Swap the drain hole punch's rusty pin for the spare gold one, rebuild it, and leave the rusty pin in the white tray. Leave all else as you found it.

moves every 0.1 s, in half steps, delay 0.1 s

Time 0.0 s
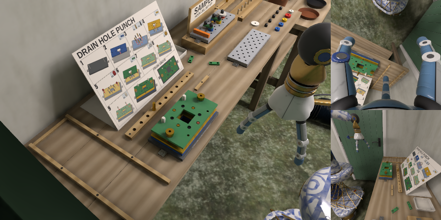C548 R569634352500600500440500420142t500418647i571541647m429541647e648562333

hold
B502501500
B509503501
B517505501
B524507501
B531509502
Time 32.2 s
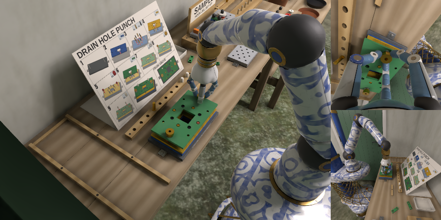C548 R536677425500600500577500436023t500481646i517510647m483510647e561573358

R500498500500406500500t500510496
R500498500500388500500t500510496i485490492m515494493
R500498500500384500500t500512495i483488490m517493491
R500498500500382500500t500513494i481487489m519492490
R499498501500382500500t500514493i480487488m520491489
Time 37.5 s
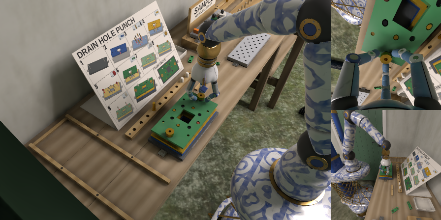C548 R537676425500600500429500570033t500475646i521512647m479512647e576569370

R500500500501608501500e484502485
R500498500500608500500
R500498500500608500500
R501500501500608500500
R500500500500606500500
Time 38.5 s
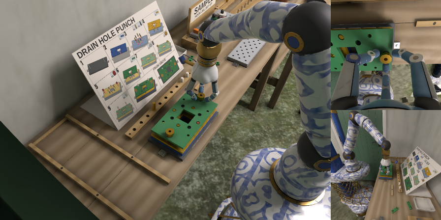C548 R536676425500600500596500529033t500475646i521512647m479512647e568571364

R500500500500606500500
R500500500500608500500
R499498499500584500500
R500500500501538499500
hold
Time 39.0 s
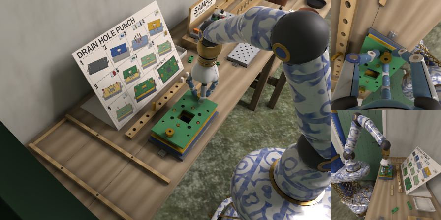C548 R536676425500600500579500438033t500475646i521512647m479512647e563573359

R500500500500500500500
hold
Rt500505500i495497500m504498500
hold
Rt500505500m504498500
R500498500500498500500t500505500m504497500
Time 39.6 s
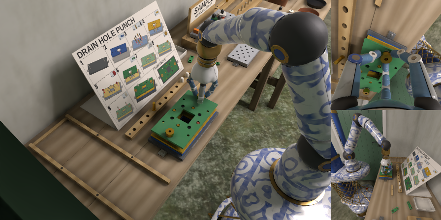C548 R536676425500600500576500435026t500479646i518510647m482511647e562573359

Rt500505500i499500499m501500500
R500500500500498500500t500502499i495497498m504498498
R500500500500496500500t500507496i487492494m512494494
R501500499500492500500t500513493i480488489m519489489
R500500500500466500500t500515492i478487487m521488488
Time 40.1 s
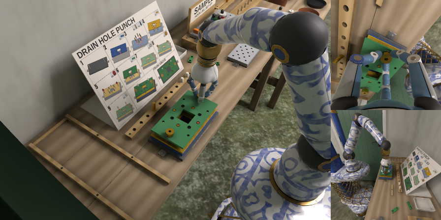C548 R536676425500600500578500438022t500482646i517510647m483510646e562573359

R500498500500424500500
R500498500500396500500m520490489
R500498500500386500500i480487488
R500498500500386500500
R500498500500386500500
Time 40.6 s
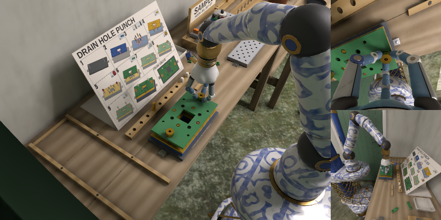C548 R536676425500600500599500516021t500482646i516510647m483509646e567571363

R500498500500384500500
R500498500500384500500
R499498501500384500500
R499498501500386500500
R500498500499386501500
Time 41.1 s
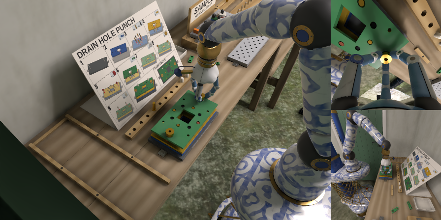C548 R537676425500600501530499596021t500482646i515510646m483509646e573569366

R500498500499386499500
R500498500499386499500i482486488
R500498500500384500500
R500498500500384500500
R500498500500386500500
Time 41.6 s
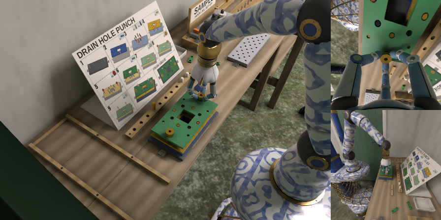C548 R537676425500600500428500569021t500482646i516509646m483509646e576569369

R500498500500386500500
R500498500500386500500
R500498500499384499500
R500498500499384499500
R500498500500386500500e503498503
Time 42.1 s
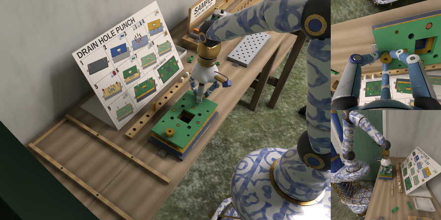C548 R536676425500600500406500467021t500482646i516509647m484509646e579568372

R500498500500386500500
R500498500500384500500
R501498501500384500500
R501498501500410500500
R501498501500458500500
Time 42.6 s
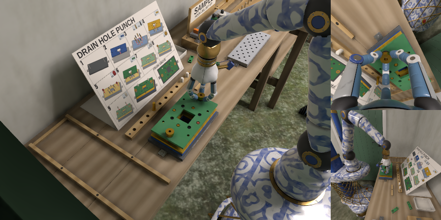C548 R536676425500600500485500401021t500482646i516509647m484509646e581568374

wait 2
Rt500511495i485490492m515493492
R501500501t500504499i495496498m505498498
Rt500499500i501500500m499500500
R500500500500512500500i501500500m499500500
R500500500500552500500t500498500i502501500m499501500
R500500500500594500500t500498500m499501500
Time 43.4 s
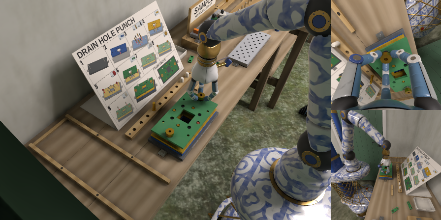C548 R536676425500600500492500400025t500480646i518510647m482510647e581568374

R500500500500612500500t500496500i502502500m497501500
R500500500500616500500i502501499
R500500500500616500500t500499499
R500500500500614500500t500499500i502501500m499501500
R500500500500616500500i501501500
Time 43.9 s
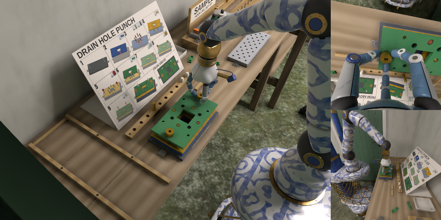C548 R536676425500600500411500455031t500476646i520511646m479511647e579568372

R500500500500616500500
R500500500500616500500
R500500500500616500500
R500500500500616500500
R500498500500616500500
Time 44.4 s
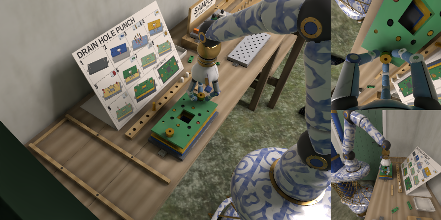C548 R536676425500600500420500560032t500476646i521512647m479512647e577568370

R500498500500614500500e484504485
R500500500500616500500
R500500500500616500500
R501500501500614500500
R500500500500614500500
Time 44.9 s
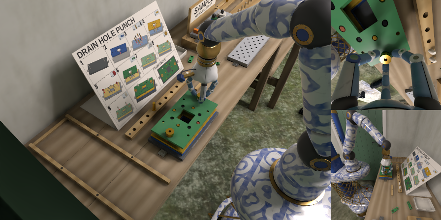C548 R536676425500600500519500598032t500476646i521512647m479512647e573569367

R499500499500616500500
R501500499500616500500
R501500499500616500500
R500500500501616499500
R500500500501616499500
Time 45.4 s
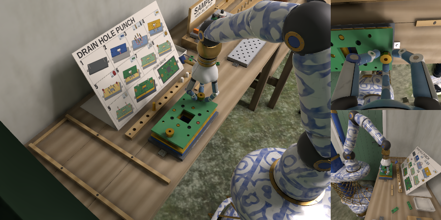C548 R537676425500600499596500527032t500476646i521512647m479512647e568571364

R500498500501616501500e471510478
R500500500500608500500
R499500499500566500500
hold
R500498500500502500500
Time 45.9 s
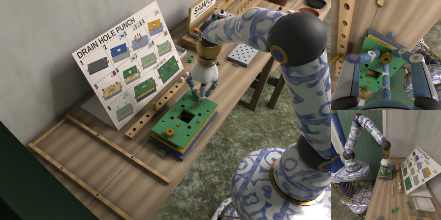C548 R536676425500600500578500437032t500476646i521512647m479512647e562573359

hold
Rt500502500i498499500m503499500
R501500501t500504500i496498500m505497500
hold
Rt500504500i496498500m505497500
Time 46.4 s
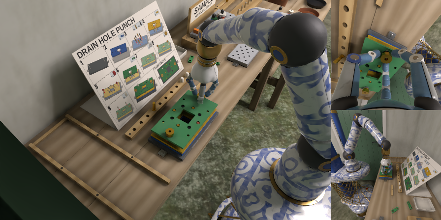C548 R536676425500600500577500436029t500478646i520512647m481511647e562573359

R501500499500498500500t500504501i499500500m500500499
Rt500504501
R500500500500496500500t500502499i495497498m506497498
R500500500500494500500t500508495i487492494m514492494
R500500500500486500500t500513493i481489490m520488490
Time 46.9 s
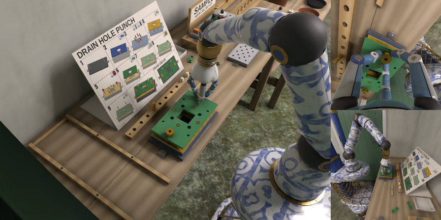C548 R536676425500600500578500438024t500481648i518511647m482510646e562573359

R500500500500446500500t500511494i485491492m516491492
R500498500500406500500t500510495
R500498500500388500500t500511495
R500498500500386500500t500513494i484490491m518491491
R500498500500386500500t500515493i482489489m520490489
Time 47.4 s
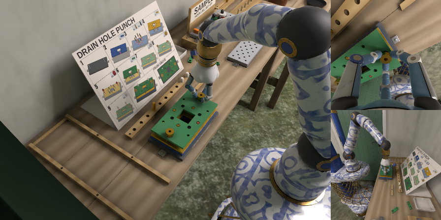C548 R537676425500600500600500495021t500481646i516510646m484509646e566571362

R500498500500386500500t500515492i481488488m520489488
R500498500500386500500
R500498500500386500500i481488489
R500498500499386501500
R500498500499386501500
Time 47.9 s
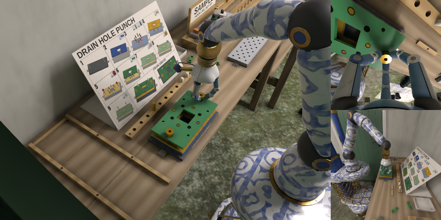C548 R537676425500600500549499587021t500482646i516510646m484509646e572569366

R500498500500386500500
R500498500500386500500
R500498500500386500500
R500498500500386500500
R500498500500386500500
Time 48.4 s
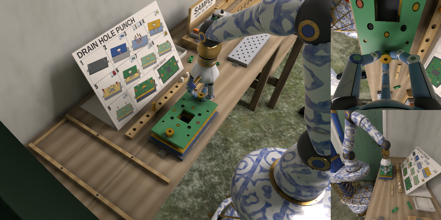C548 R536676425500600500445500584021t500482646i516510646m484509646e576569369

R500498500499386499500
R500498500499386499500
R500498500500386500500
R501498501500386500500
R501498501500386500500i482487489m519489489
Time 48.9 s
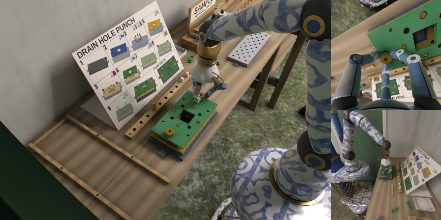C548 R536676425500600500401500489021t500481646i516510646m484509646e579568372

R501498501500386500500
R500498500500386500500
R500498500500386500500
R501498501500392500500
R501498501500434500500
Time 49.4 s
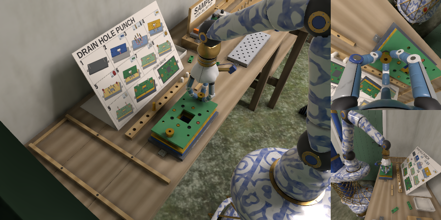C548 R536676425500600500465500406021t500482646i517509646m485509646e581568374

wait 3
Rt500508496i490493495m510494495
R500498500t500499500i499500500m501500500
Ri501500500m499500500
R500498500501510499500t500499500i501501500m499501500
R500498500500550500500t500498500i502501500m499501500
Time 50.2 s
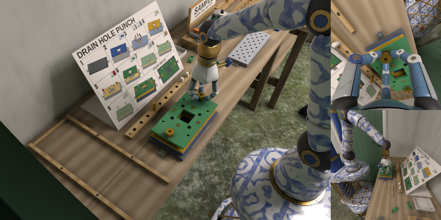C548 R536676425500600499493499400024t500480646i518510647m483510647e582568375

R500500500500592500500t500497500m498501500
R500500500500610500500i502501499m498501499e486500486
R500500500500614500500t500499499
R500500500500614500500t500499500i502501500m498501500
R501500501500614500500m498501500
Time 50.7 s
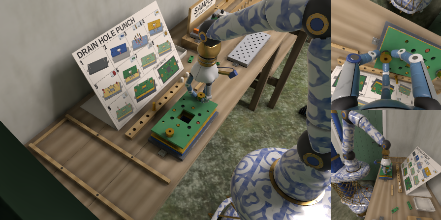C548 R536675425500600500423500436029t500477646i520511646m481511646e580568372

R500500500500614500500t500499501
R500498500500614500500t500499501
R500498500500614500500
R500500500500614500500
R500500500500612500500
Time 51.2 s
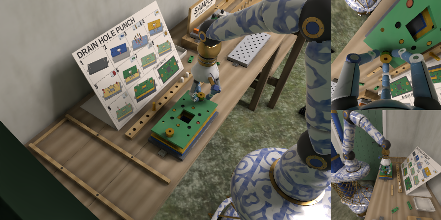C548 R537675425500600500408500540033t500476647i521512647m479512646e577568370

R499500499500614500500
R499500499500614500500
R500500500500614500500
R500500500500614500500
R500500500500614500500
